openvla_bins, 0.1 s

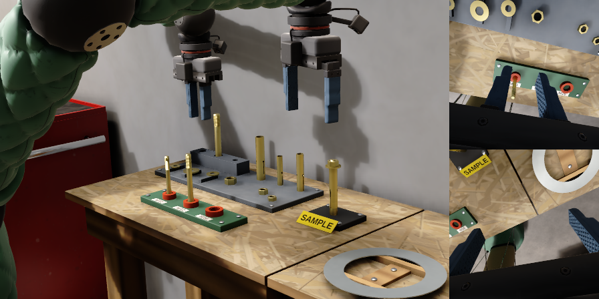R 141 -67 1224, 4 97 26, 44 21 -87, 110. L -54 -79 1607, 5 97 25, 65 16 -74, 32. Camera 506, -5 -97 -26

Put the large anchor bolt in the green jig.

128 128 128 128 128 128 255 131 122 144 128 128 128 74
